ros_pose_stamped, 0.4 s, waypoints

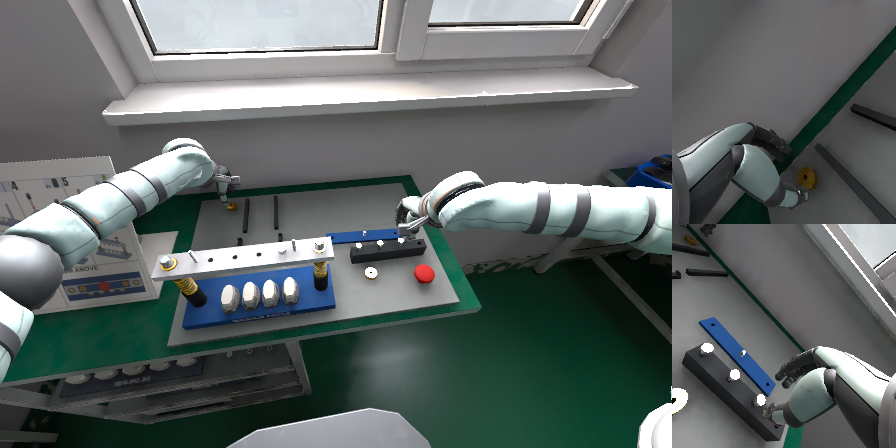R 490 -234 106, 0 0 -100, 100 -2 0, 32, tips 13 17 105, 20 62 106, 5 61 105. L 706 178 61, 0 0 -100, -100 3 0, 44, tips 13 -11 105, 20 -67 105, 5 -67 105. Base. Head -9 41. Camera 151 -14 549, 64 -12 -76, -16 -99 2
right_pose: {position: {x: 0.4896, y: -0.2337, z: 0.1060}, orientation: {x: -0.713, y: -0.701, z: -0.002, w: 0.001}}
right_gripper: {position: 0.0319}
right_thumb: {thumb_x: 0.0126, thumb_y: 0.0173, thumb_z: 0.1049}
right_index: {index_x: 0.0203, index_y: 0.0621, index_z: 0.1056}
right_middle: {middle_x: 0.0054, middle_y: 0.0615, middle_z: 0.1052}
left_pose: {position: {x: 0.7063, y: 0.1783, z: 0.0611}, orientation: {x: -0.698, y: 0.716, z: -0.001, w: 0.001}}
left_gripper: {position: 0.0436}
left_thumb: {thumb_x: 0.0127, thumb_y: -0.0109, thumb_z: 0.1047}
left_index: {index_x: 0.0204, index_y: -0.0672, index_z: 0.1055}
left_middle: {middle_x: 0.0052, middle_y: -0.0671, middle_z: 0.1051}
base: {forward: 0.0000, left: 0.0000, turn_left: 0.000}
head: {pan: -0.161, tilt: 0.715}

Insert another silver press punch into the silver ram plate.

right_pose: {position: {x: 0.4901, y: -0.2318, z: 0.1061}, orientation: {x: -0.713, y: -0.701, z: -0.002, w: 0.001}}
right_gripper: {position: 0.0321}
right_thumb: {thumb_x: 0.0124, thumb_y: 0.0171, thumb_z: 0.1049}
right_index: {index_x: 0.0203, index_y: 0.0625, index_z: 0.1056}
right_middle: {middle_x: 0.0054, middle_y: 0.0618, middle_z: 0.1059}
left_pose: {position: {x: 0.7062, y: 0.1781, z: 0.0611}, orientation: {x: -0.698, y: 0.716, z: 0.000, w: 0.001}}
left_gripper: {position: 0.0433}
left_thumb: {thumb_x: 0.0126, thumb_y: -0.0112, thumb_z: 0.1046}
left_index: {index_x: 0.0204, index_y: -0.0675, index_z: 0.1054}
left_middle: {middle_x: 0.0052, middle_y: -0.0670, middle_z: 0.1051}
base: {forward: 0.0001, left: 0.0000, turn_left: 0.000}
